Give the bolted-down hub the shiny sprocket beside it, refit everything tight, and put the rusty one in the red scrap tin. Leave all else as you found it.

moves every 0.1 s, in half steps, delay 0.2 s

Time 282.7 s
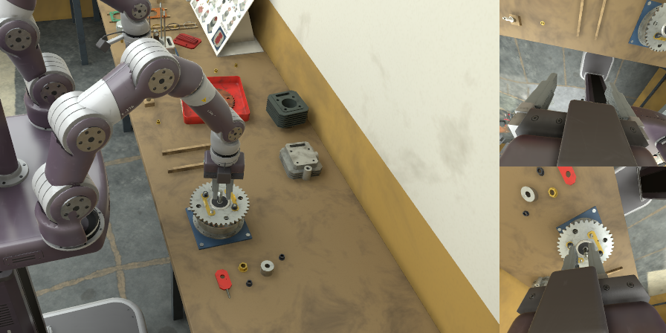C543 R510759487500600502401500483022e470650464 L447725555500600500532500405094e396630528

R570502399499426498500
R570504399499426498500
R565520407499422498500
R551558427499414498500
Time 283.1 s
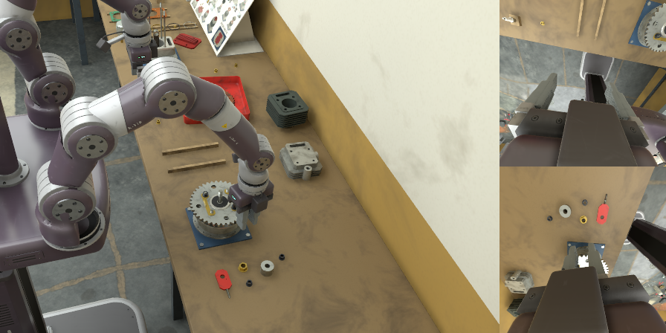C543 R526760465499600501425500433022e479653453 L447725555500600500532500405094e395630528

R535590451499412498500
R517606476499420498500
R504602494498436496500
R496578500498462496500
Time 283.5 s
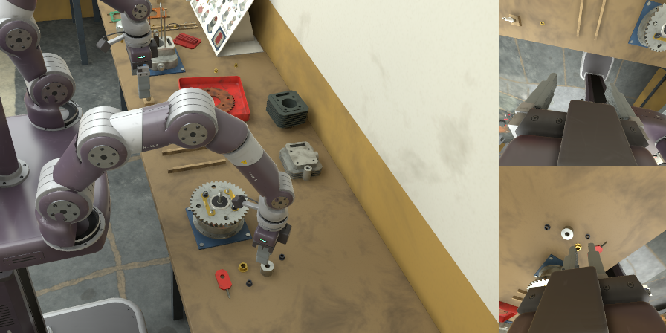C543 R534777454498600501479501402022e491667448 L447725555500600500532500405094e395630528

R496548502499482498500
R496520502
R497504499
R497500499
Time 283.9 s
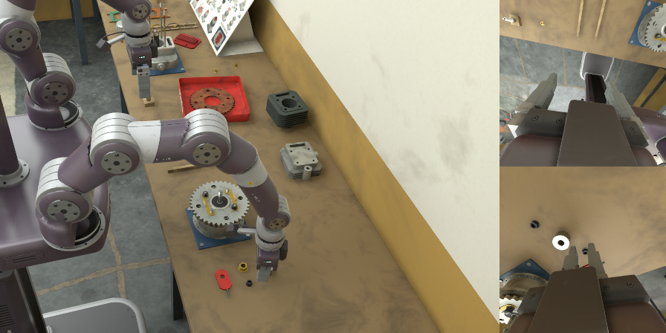C543 R534789454499600500497500400022e495675449 L447725555500600500532500405094e395630528

hold
hold
R484508499
R469520500
R464526500
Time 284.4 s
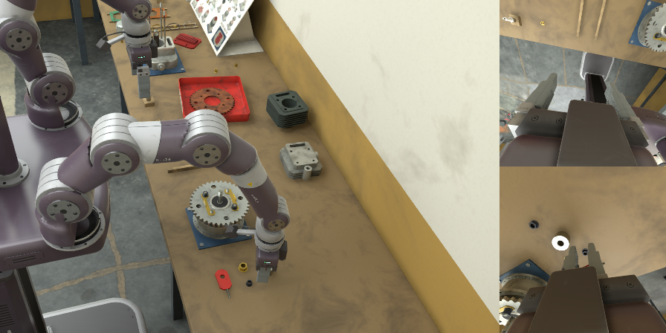C543 R534789454500600500497500400022e494675449 L447725555500600500532500405094e395630528

R468528498
R481526498
R493522499
R498512501
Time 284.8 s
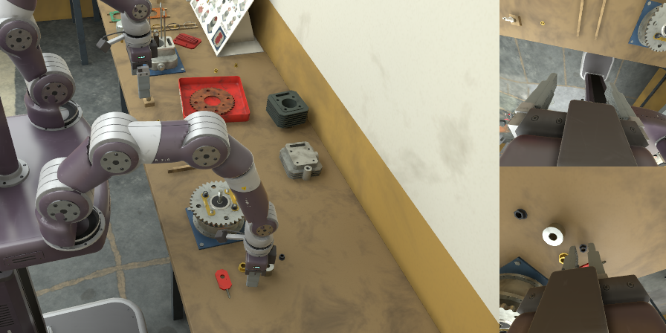C543 R527796454499600500497500400022e495678449 L447725555500600500532500405094e396630528

hold
hold
R497496499502500499478
hold
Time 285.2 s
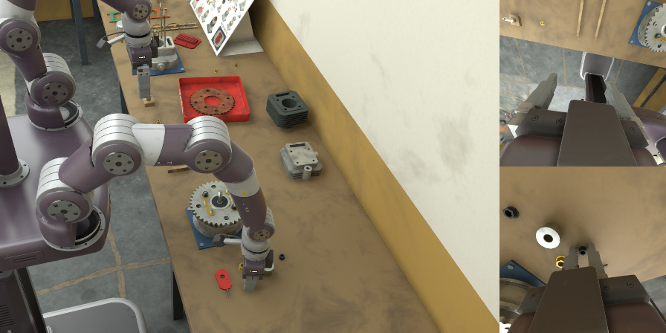C543 R527798454500600500497500400022e495679449 L447725555500600500532500405094e395630528

hold
hold
hold
hold
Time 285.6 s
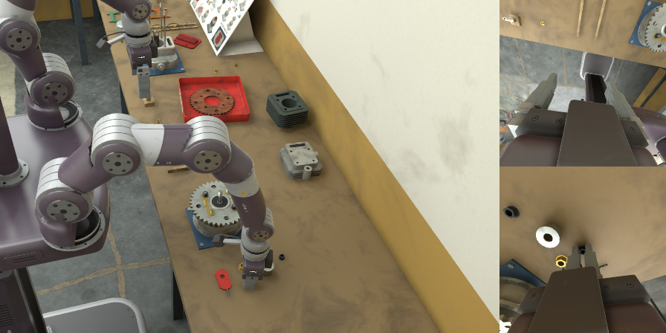C543 R527798454500600501497501400012e495679449 L447725555500600500532500405094e396630528

R498476501
R497448499
R497416499
R497390499
R497378499
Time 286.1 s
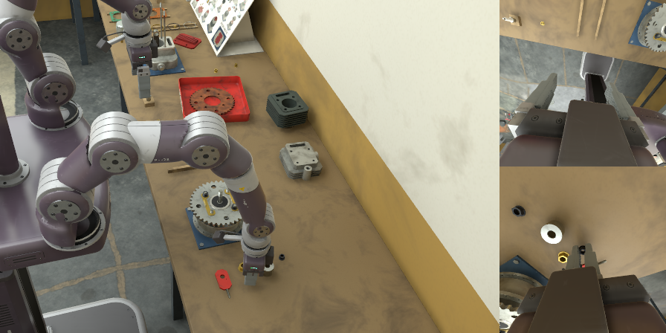C543 R527791454500600501497501400012e491670449 L447725555500600501532500405094e395630528

R497380504498492501500
R489402528498460501500
R483432556501424502500
R479464573501400502500
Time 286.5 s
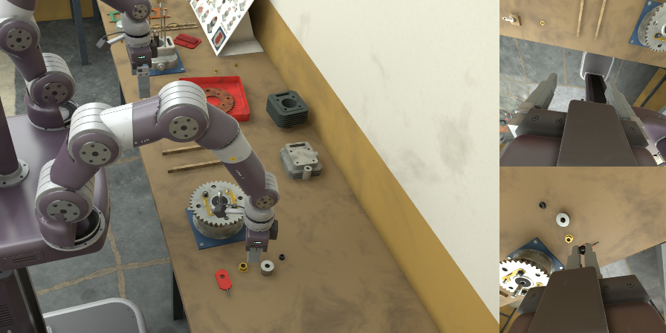C543 R526763456501600500510500401012e480654449 L447725555500600501532501405094e396630528

R477488579500390500500
R476498582500386500500
R475500582501386502500
R475498582503386501500
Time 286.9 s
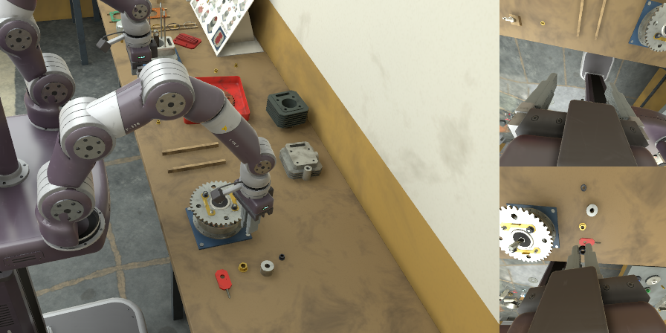C543 R522759470501600500571499430012e475651457 L447725555500600501532500405094e396630528

R476498582503386501500
R476500582502386499500
R475500580502386499500
R476498582502386499500
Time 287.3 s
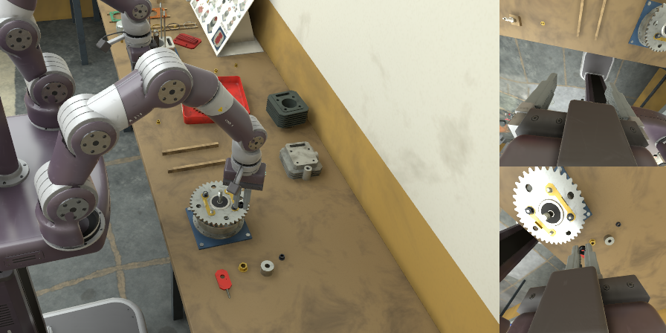C543 R517758488500600500600500509012e473653466 L447725555500600501532501405094e396630528

R475500580501388502500
R478506572501402502500
R482516556502420499500
R489532532502452499500
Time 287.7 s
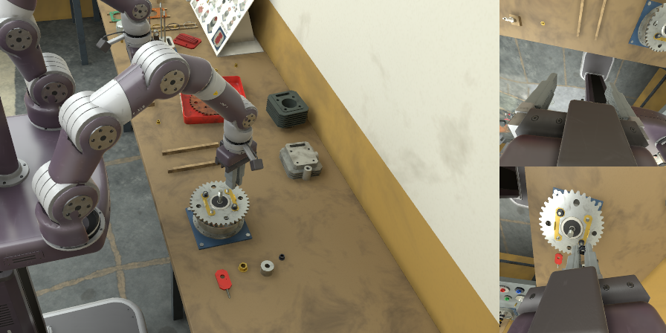C543 R512759506500600500559500580012e471656475 L447725555500600501532500405094e396630528

R495544512503482501500
R498546501503496501500
R499542498
R499524498
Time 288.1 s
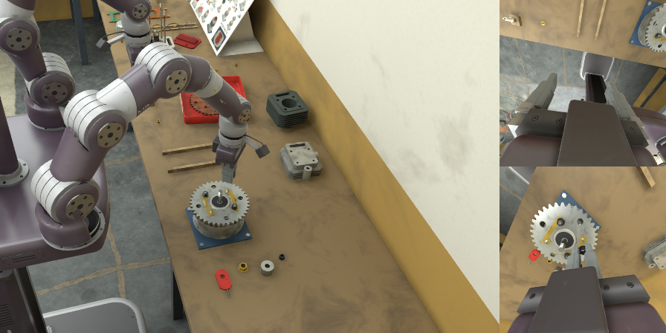C543 R510766513500600501533500594012e473662480 L447725555500600500532500405094e395630528

hold
hold
hold
hold
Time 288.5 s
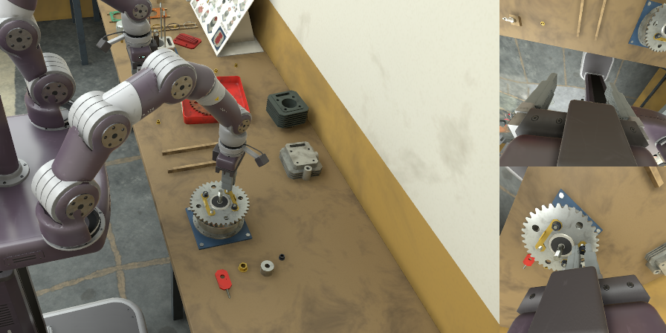C543 R510771512500600501533499594012e474663480 L447725555500600500532500405094e395630528

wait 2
R498500496
R498504496
R498506496
R498506496
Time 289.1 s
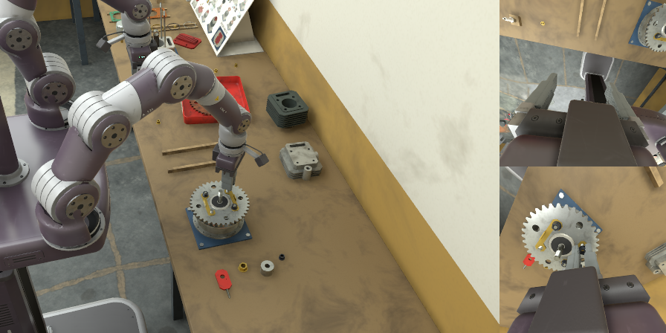C543 R510772512500600501533499594012e474664481 L447725555500600500532500405094e396630528

R499506498
R499508498
R497508499
R496508497
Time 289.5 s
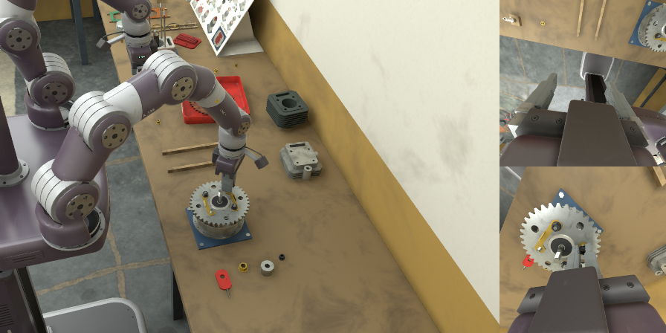C543 R510773512500600501533499594012e475665481 L447725555500600500532500405094e396630528

R498504496
hold
hold
R498504496500524500500
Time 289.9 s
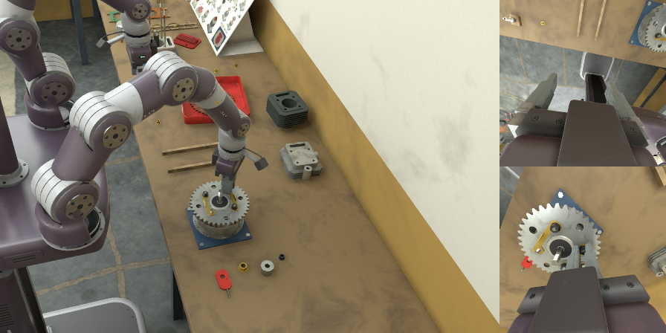C543 R510774512500600501533499594012e475665481 L447725555500600500532500405094e396630528

R498504496500554500500
R498504496500580500500
R498504496498598501500
R499504498498608501500
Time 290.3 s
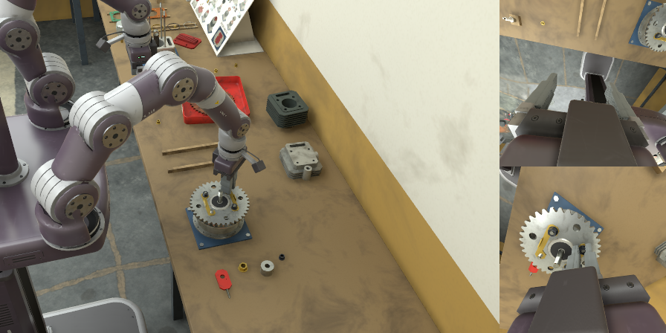C543 R510774512500600501564499577012e475665481 L447725555500600500532500405094e396630528

R499504498498610501500
R499504498500610500500
R499504498500610500500
R499504498498610501500
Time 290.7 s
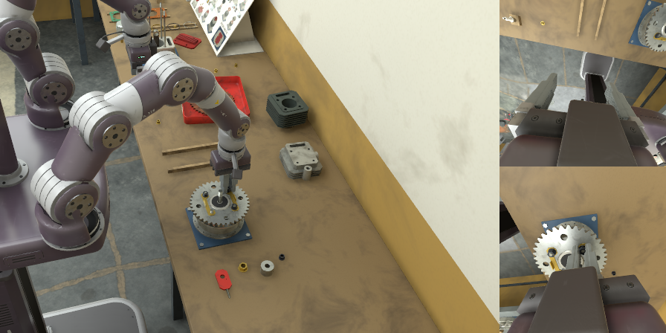C543 R510774512500600501599500516012e475665481 L447725555500600500532500405094e396630528

R499502498498610501500
R499502498500612500500
R499502498500612500500
R499502498501610502500
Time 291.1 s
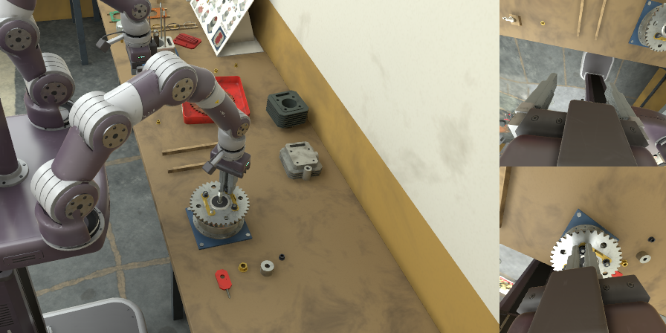C543 R510774512500600500578500438012e475665481 L447725555500600500532500405094e396630528

R499502498500610500500
R499502498500610500500
R499502498500610500500
R499502498500610500500
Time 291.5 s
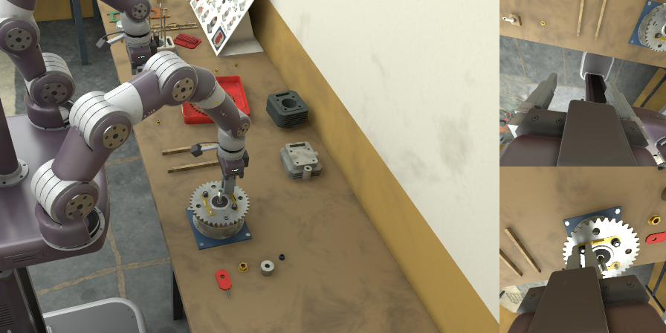C543 R510774512500600500507500400012e475665481 L447725555500600500532500405094e396630528

R498502496500610500500
R498500496501610502500
R498500496499610503500
R498500496498612501500
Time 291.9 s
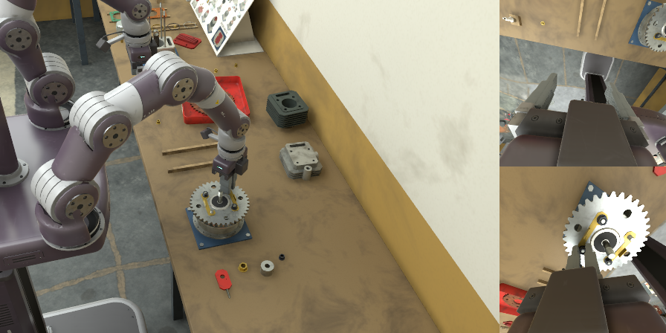C543 R510774512500600501424501435012e475665481 L447725555500600500532500405094e396630528

R498500496498612501500
R498500496500608500500
R498500496498604501500
R498500496498584501500
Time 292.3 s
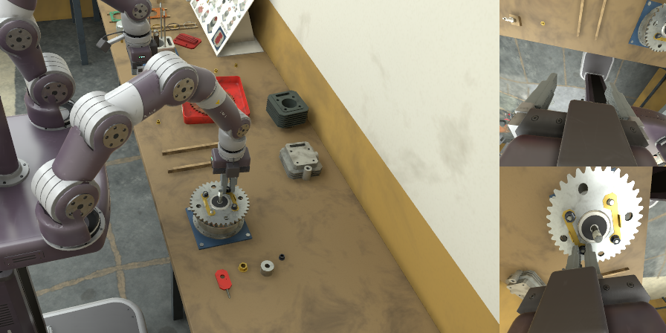C543 R510774512499600501400499503012e475665481 L447725555500600500532500405094e396630528

R496500497500560500510
R496500497500532500506
R499496498
R499490498
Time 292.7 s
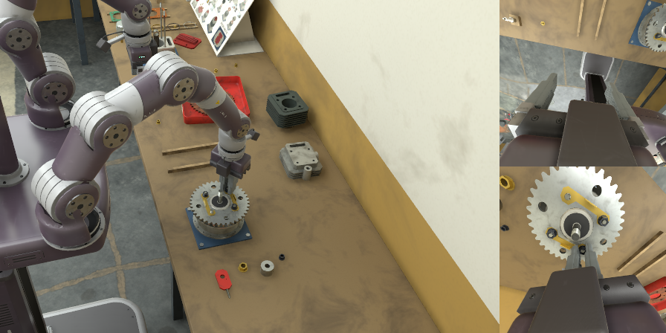C543 R510775512500600501417499556021e475665481 L447725555500600500532500405094e396630528

R499486498500494500500
R499488498500472500500
R499494498500444500500
R497498499500416500500
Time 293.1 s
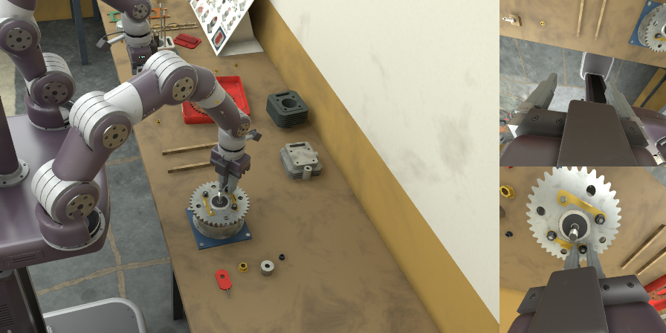C543 R510773512500600501415499553018e475664481 L447725555500600500532500405094e396630528

R497500499502396499500
R499498498502388499500
R498498496500388500500
R498498496500388500500
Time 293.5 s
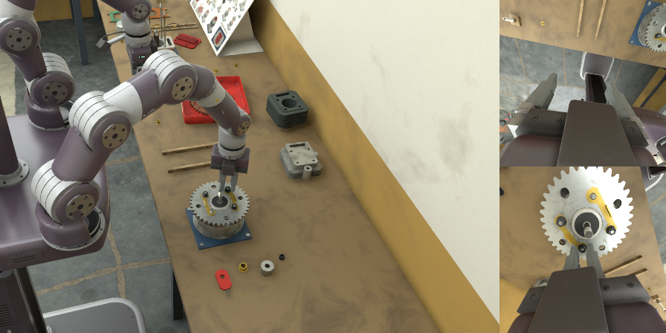C543 R510773512499600501402500478018e475664481 L447725555500600500532500405094e396630528

R499498498502388499500
R499498498502386499500
R497500499500386500500
R497498499500388500500
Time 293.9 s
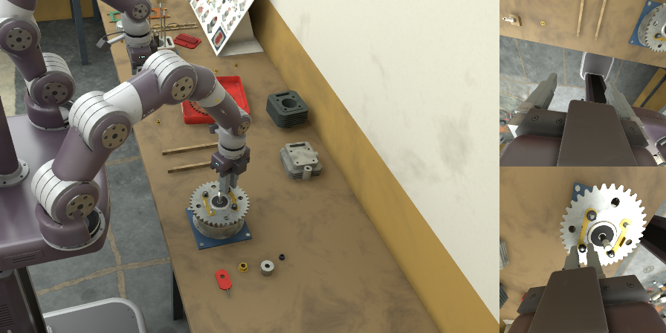C543 R510772512499600501443500418018e475664481 L447725555500600500532500405094e396630528

R499498498502388499500
R499498498502388499500
R499498498500388500500
R497498499500388500500
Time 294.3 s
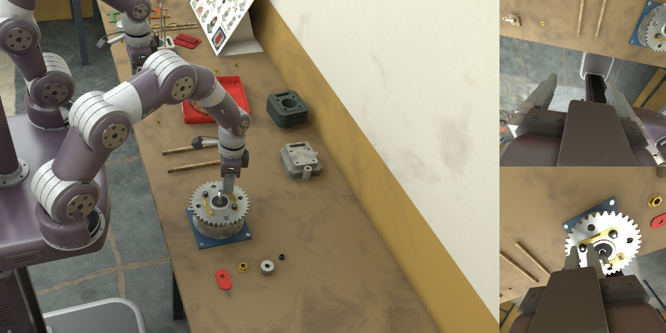C543 R510773512500600501525501403018e475664481 L447725555500600500532500405094e396630528

R497500499500386500500
R499500498502386499500
R499498498502388499500
R498498496500388500500
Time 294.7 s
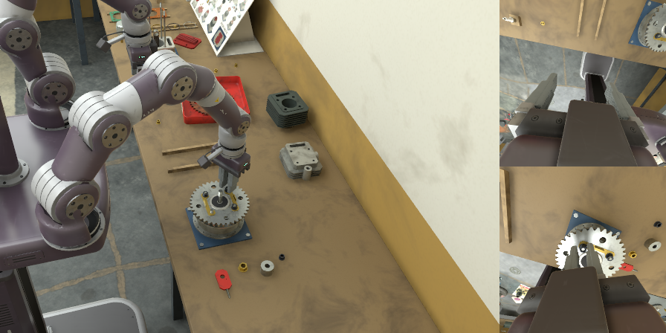C543 R510773512499600500590501456018e475665481 L447725555500600500532500405094e396630528

R498498496500386500500
R499498498502388499500
R497498499502388499500
R497498499502388499500
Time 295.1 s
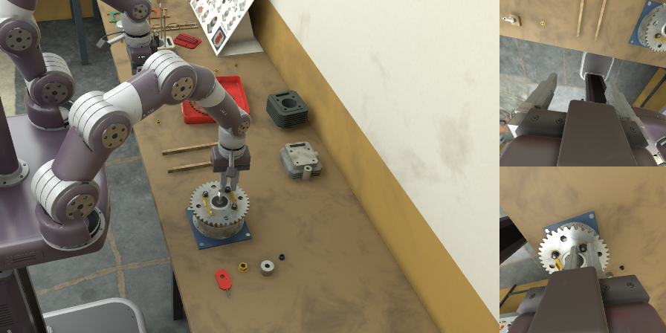C543 R510773512499600500592500540018e475664481 L447725555500600500532500405094e396630528

R499498498502390499500
R499498498501408497500
R499500498499430498500
R497506499500460500500
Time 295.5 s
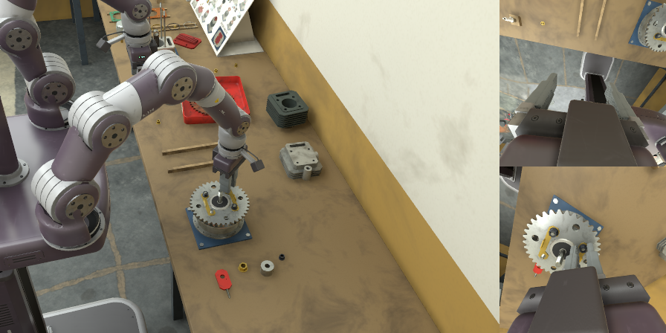C543 R510773512500600501533499594018e474664481 L447725555500600500532500405094e396630528

R497510499
R498508496
hold
hold
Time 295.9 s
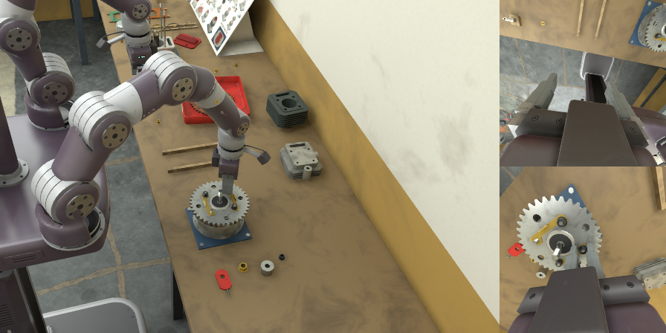C543 R510774512500600501509499600018e475666481 L447725555500600500532500405094e396630528

hold
R497498499500500500482
hold
hold
hold
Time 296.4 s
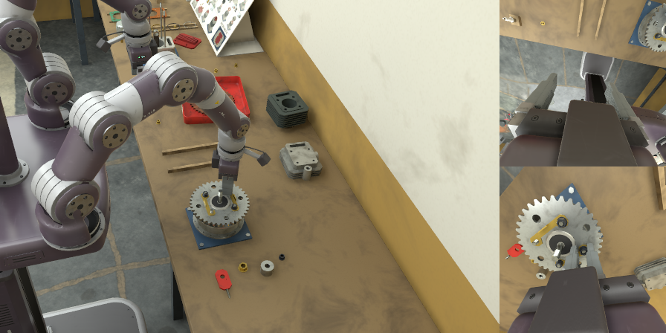C543 R510774512500600501509499600012e475666481 L447725555500600500532500405094e396630528

R498498496500514500500
R498498496500540500500
R498498496500570500500
R498498496500596500500
